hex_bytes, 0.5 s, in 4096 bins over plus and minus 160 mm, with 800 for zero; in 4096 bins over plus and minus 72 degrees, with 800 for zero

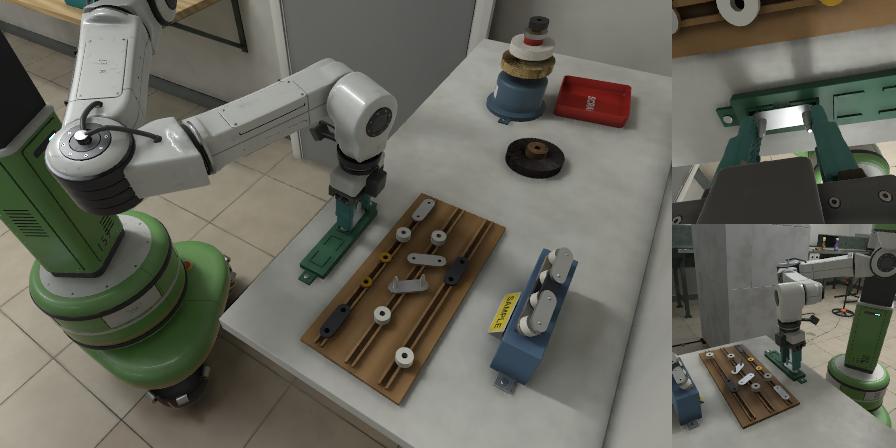R 3 552 548, -8 99 10, -56 4 -83, 49. Base. Camera 593, -4 73 68, 100 5 0

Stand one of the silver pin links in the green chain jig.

7CF7E08247CB89C7FF963800800800
